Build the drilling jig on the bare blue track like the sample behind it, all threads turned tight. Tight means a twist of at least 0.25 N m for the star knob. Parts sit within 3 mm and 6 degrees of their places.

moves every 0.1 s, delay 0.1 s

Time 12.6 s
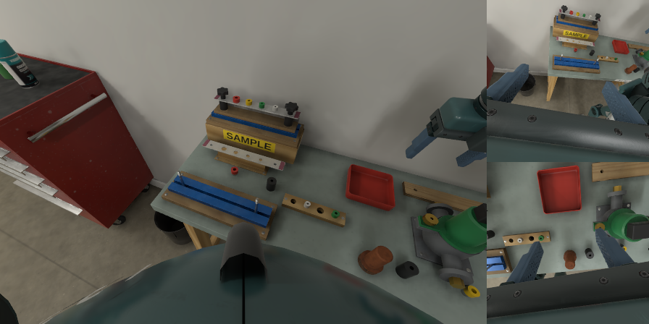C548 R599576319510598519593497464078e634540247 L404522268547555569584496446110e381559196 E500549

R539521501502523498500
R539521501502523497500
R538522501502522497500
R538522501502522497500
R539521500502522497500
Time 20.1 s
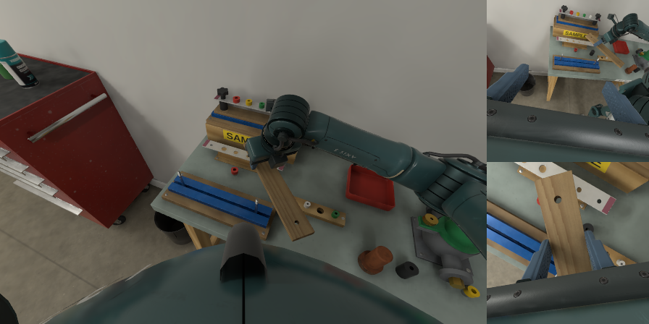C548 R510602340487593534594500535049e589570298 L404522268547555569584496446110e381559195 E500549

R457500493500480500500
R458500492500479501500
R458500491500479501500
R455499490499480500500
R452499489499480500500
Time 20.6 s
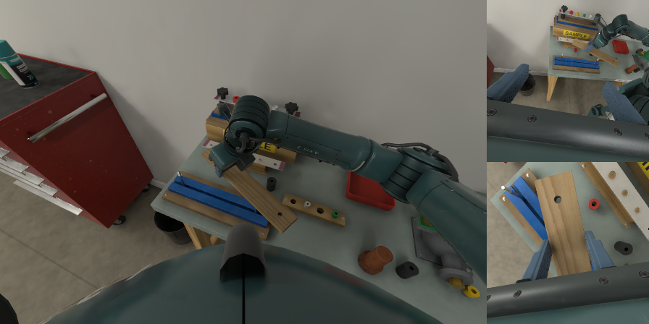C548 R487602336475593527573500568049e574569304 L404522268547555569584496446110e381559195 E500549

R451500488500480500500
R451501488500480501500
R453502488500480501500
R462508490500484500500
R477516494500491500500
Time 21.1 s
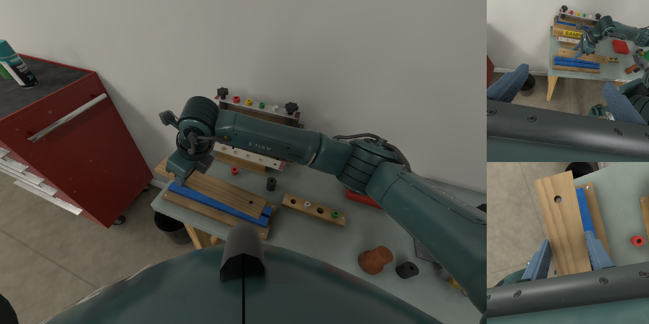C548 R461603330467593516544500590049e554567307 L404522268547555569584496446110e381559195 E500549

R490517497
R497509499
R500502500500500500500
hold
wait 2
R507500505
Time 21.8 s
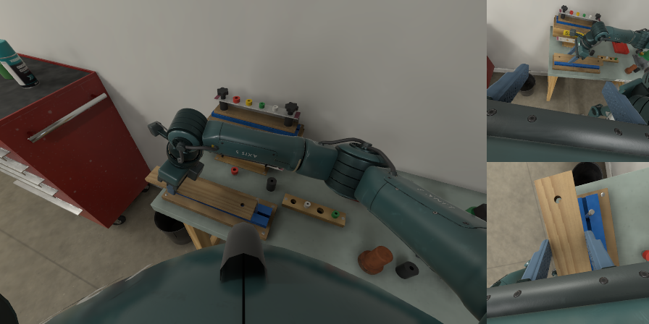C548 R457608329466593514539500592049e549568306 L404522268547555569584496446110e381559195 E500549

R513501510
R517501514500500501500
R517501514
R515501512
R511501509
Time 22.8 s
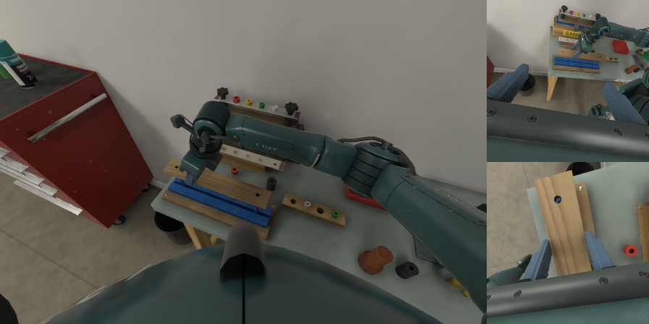C548 R467609337465593515539500592049e557568307 L404522268547555569584496446110e381559195 E500549

hold
R500502500
R500504500
R500506499
R500506499
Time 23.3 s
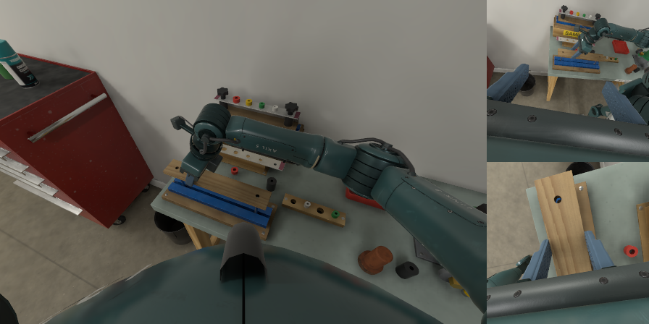C548 R467610337465592515539500592049e557569307 L404522268547555569584496446110e381559195 E500549

R500505500
R500505500499500500500
R500503500
hold
hold
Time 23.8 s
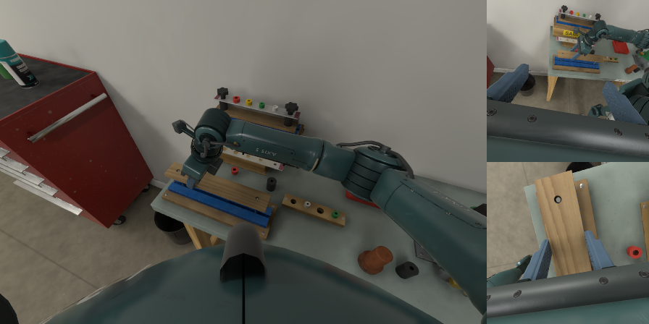C548 R467613337465593515539500592049e557570306 L404522268547555569584496446110e381559195 E500549

R500511500
R500522500
R500528500
R500527500
R500524499
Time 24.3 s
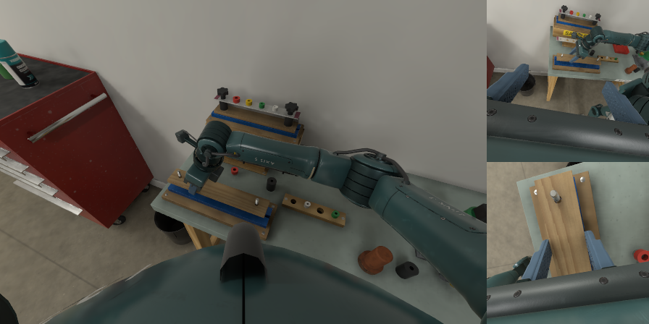C548 R466622337465593514539501592049e557573304 L404522268547555569584496446110e381559195 E500549

R500518499
R500510500
hold
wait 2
R500500500500500500500
hold
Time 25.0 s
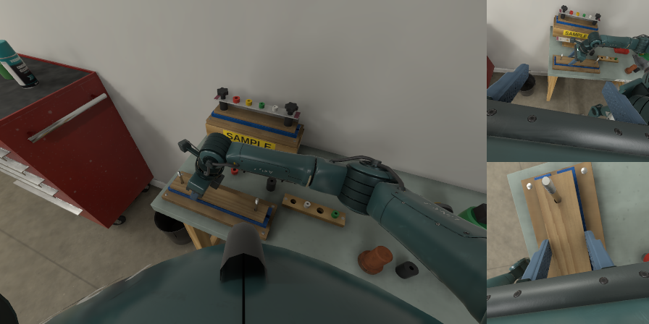C548 R466628337465592515540500592049e556576303 L404522268547555569584496446110e381559196 E500549

hold
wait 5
R500500500500500500514
hold
hold
hold
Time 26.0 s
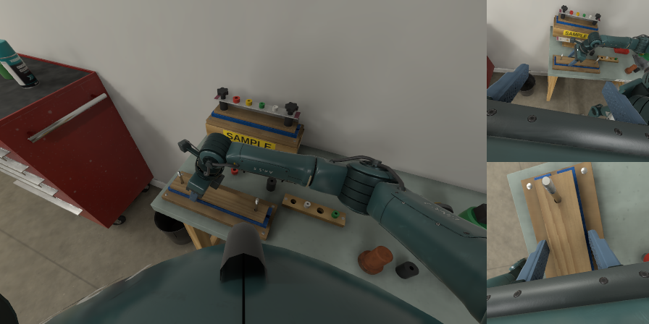C548 R466628337465592515540500592063e557576303 L404522268547555569584496446110e381559195 E500549

R500497500
R502486500
R507475501500502500500
R519472501499508500500
R530475501499514499497
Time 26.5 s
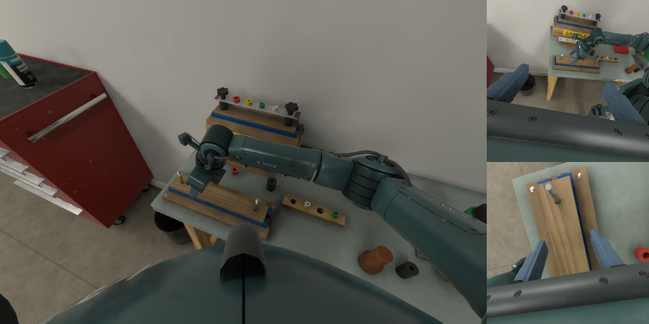C548 R469621337465592516542500591063e558574304 L404522268547555569584496446110e381559195 E500549

R538478502499517499500
R541481501499519499500
R542482501499519499500
R540483501500518499500
R533486501500514499500
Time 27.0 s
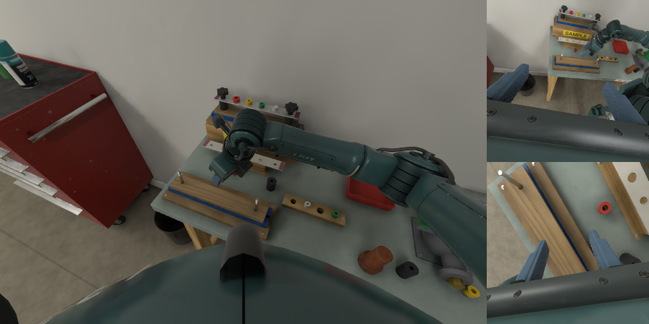C548 R489609337473593525569501573060e574571303 L404522268547555569584496446110e381559195 E500549

R523490501499510499497
R511495501
R503499500500502500500
hold
hold
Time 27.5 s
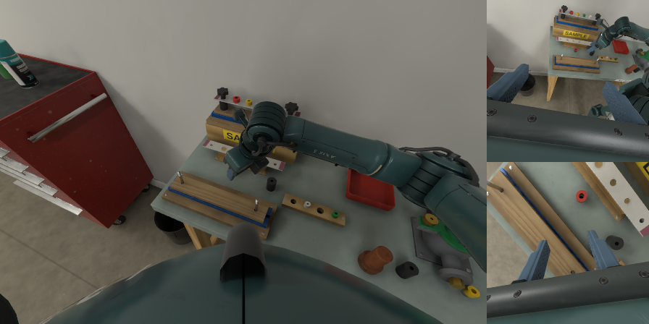C548 R498606337477593528578501563057e582570302 L404522268547555569584496446110e381559195 E500549

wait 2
B500500499
B498498490
B495494475
B491490458
B488487445
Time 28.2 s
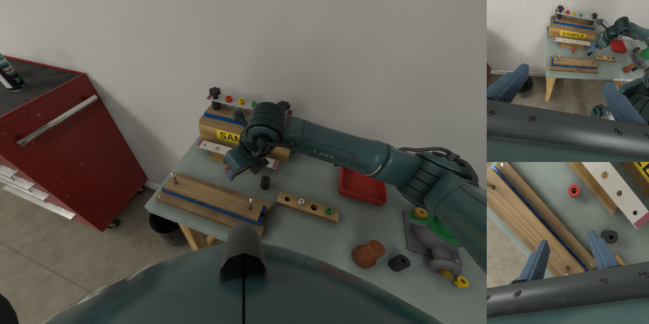C548 R498606337477593528578500563057e580570303 L404523268548555569584496446110e382559194 E500549

B486485436
B485484431
R500500500 B485484431
B486485436
B488487446
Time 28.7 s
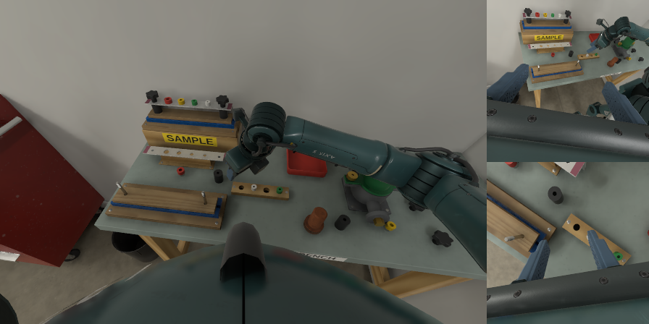C548 R497606337477593528578501563057e579570304 L404522268547555569584496446110e381559193 E500549

B491490459
B495494475
hold
hold
hold
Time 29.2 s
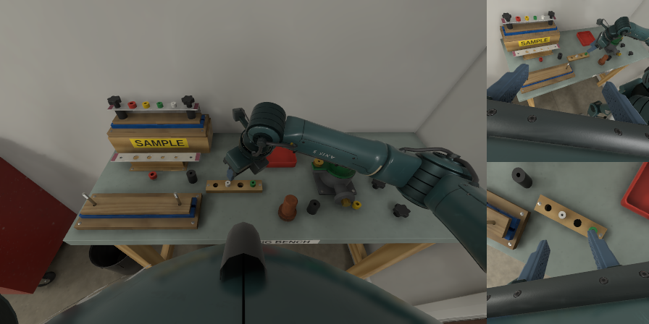C548 R497606337477593528578501563057e582570302 L404522268547555569584496446110e381559196 E500549

hold
hold
hold
hold
R512495496500501500500 L508501513498498501497
R525490493499502499500 L518503526495496502492
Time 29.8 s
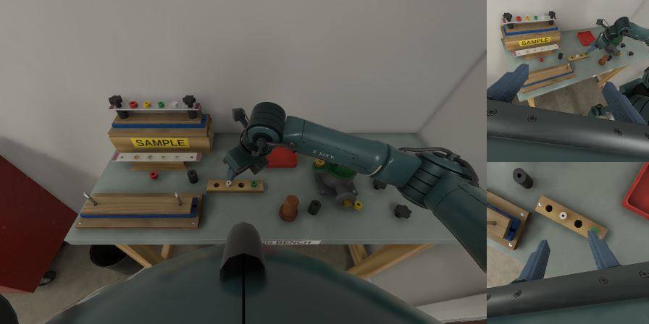C548 R498606337477593528578501563057e582570302 L404522268547555569584496446110e381559195 E500549

R538488490499503499500 L526507537493495502500
R544489488499503499500 L528511542493494503495
R547491486499504499500 L528516543492493503500
R548494486498504499500 L528520542492493503495e479472534
R549501485498504499500 L528525541492493503500
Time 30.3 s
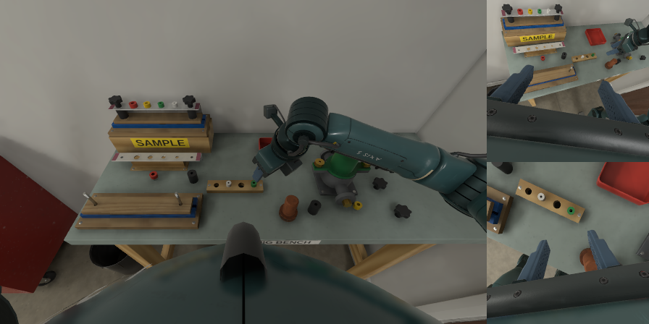C548 R517600332479594528581500559057e598566295 L417527287538565566589494455097e373546203 E500549

R548508486498504498500 L527529540493493503495
R545517486498504498500 L525532537493493503500
R542524488498504499500 L523534535493494502496
R538530489499504499500 L522538534493494502500
R534532490499503499500 L522540533493494503496
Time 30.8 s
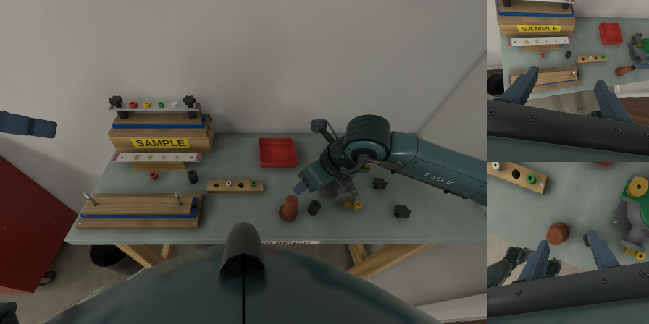C548 R542607324483595526585501553057e618563276 L431543307527576560594493467083e365534229 E500549

R525527492499502499500 L521542530493494503500
R517520495499502499500 L519544529494494503496
R508511497 L517546528494494503500
L516547526494494503496
R500500500 L515548524494494503500
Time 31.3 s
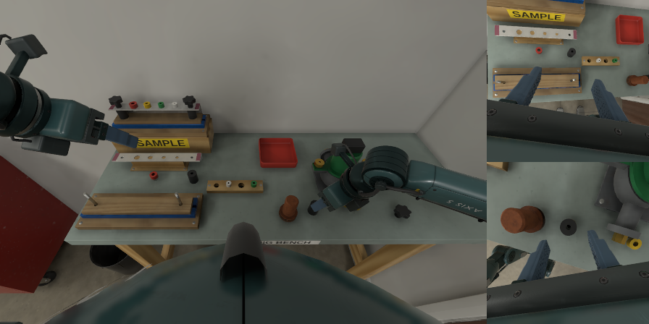C548 R553619320486596525587500549057e624562265 L442565323517583552597494478075e368537260 E500549

L514548523494495502497e518517536
L514549522495495502500e518516532
L513550522495495503496
L513550521494495503500
L512550520494495502496
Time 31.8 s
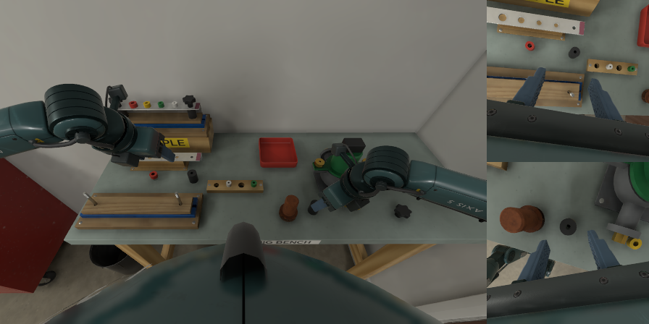C548 R553619320486596525587500549057e624562265 L450591336509589544599496488064e378547279 E500549

L512550520494495502500
L512548519494495503500
L510540516496495503500
L507529511497496502500
L503515505
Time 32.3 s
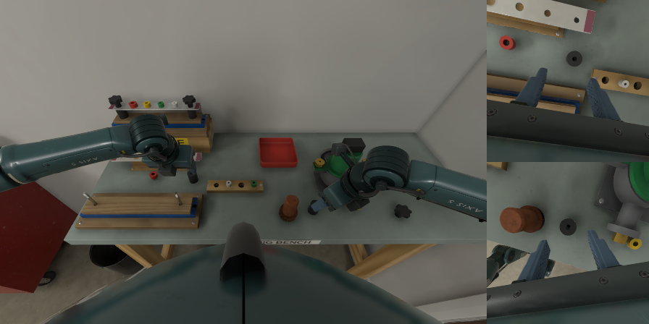C548 R554619320486596525587500549057e624562265 L457616346501594535600500497060e390559290 E500549

L501504502500500500497
L500500501500500500497
hold
hold
hold
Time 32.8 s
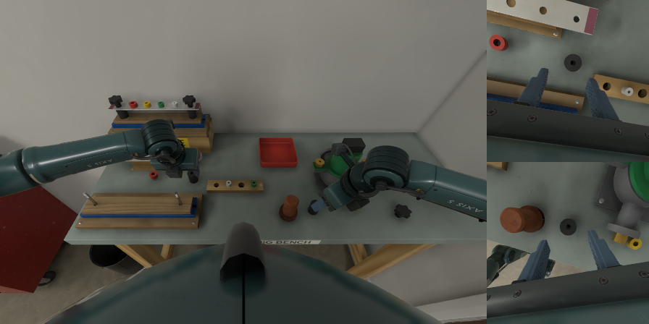C548 R553619320486596525587500549057e624562265 L458620347500594533600500499057e393560292 E500549

R499512504500500500488 L502509507500500500488
R497524508500500500486 L504519514500500500486e510506506
R496528509 L504523514e511507506
R497524507 L502521511e509507504
R497520505 L501518507e506507502
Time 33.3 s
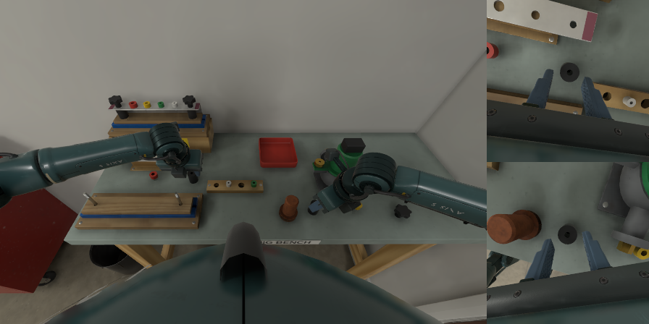C548 R552627323486596525587500549043e622566266 L460626352500595533600500499043e396563294 E500549

R497515504 L500515505
R499509502 L500509503
hold
R500500500
hold
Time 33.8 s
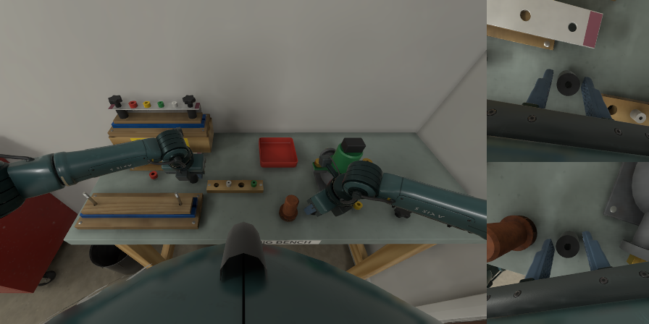C548 R551633325486596525587500549043e620569268 L460632354500594533600500499043e399565295 E500549

R500500501501500500460 L500500500500500500460
R500500500501500500460 L500500500500500500460
R500500500500500500460 L500500500500500500460
R500500500500500500467 L500500500500500500467
hold
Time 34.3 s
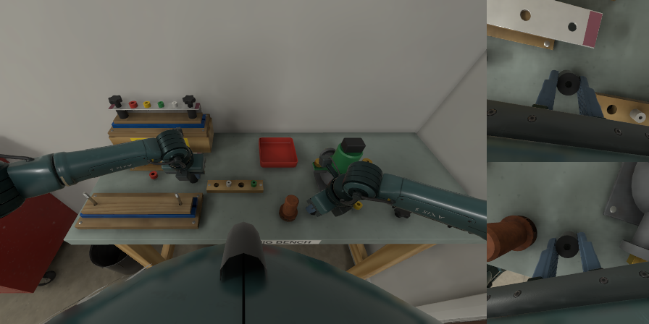C548 R551633325486596526587500549029e620569267 L460632354500594533600500499028e399565295 E500549

hold
R500497500 L500498500
R500485500 L499487500
R499470500500499500500 L497473499
R497457500499497500500e504483507 L488465493500499500500
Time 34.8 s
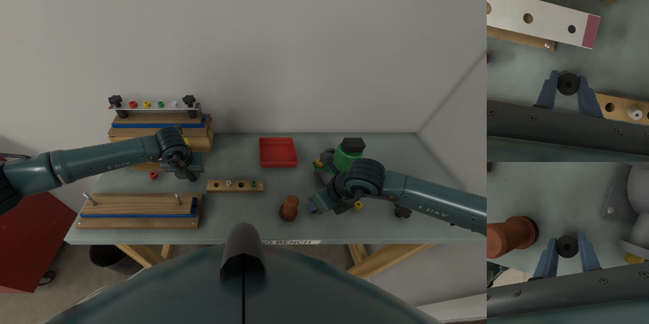C548 R551629325486595526587500549028e620568267 L460628354500594533600500499028e398564295 E500549

R493451500499495500500e502482510 L478464487500497500500
R485450499500492500500e497486515 L469466482500495500500
R475453499500490500500e491492522 L465468480500495500500
R463464499500489500500e480499532 L463470479500495500500
R452476498500490500500 L461471478499495500500
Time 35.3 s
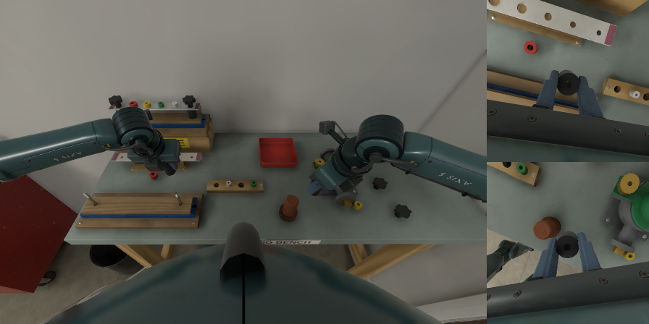C548 R543604325482596524580500560028e620561274 L445610346498594534600500505028e386555287 E500549

R446486498500491500500 L460474477499495500500
R444490499500492500500 L459478476500495500500
R443494498500494501500 L457483475500494500500
R443497497500495501500 L456487475499494499500
R443498498500495500500 L455492474499495500500
